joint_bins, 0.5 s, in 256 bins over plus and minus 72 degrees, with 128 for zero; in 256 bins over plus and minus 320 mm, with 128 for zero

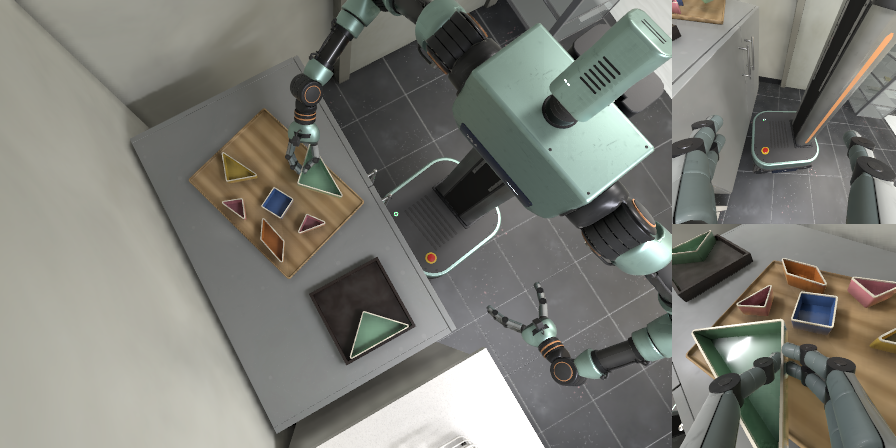R joints -29 60 107 92 -35 41, 422 -346 84, 50 51 -70, 65 -75 -8, 0, tips 0 -8 145, 12 6 145, -12 7 146. L joints -43 60 95 117 -76 -30, 164 327 50, -21 -82 -53, -98 16 14, 126, tips 0 75 145, 12 -74 147, -12 -74 147. Torso joints 779. Base. Camera 583 24 1393, -10 -13 -99, -80 61 0

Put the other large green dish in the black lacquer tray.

128 128 128 129 128 128 1 128 128 128 128 128 129 128 128 128 128 128 128 128 128 128 255 128 128 128 128 128 128 128 128 128 128 136 182 128
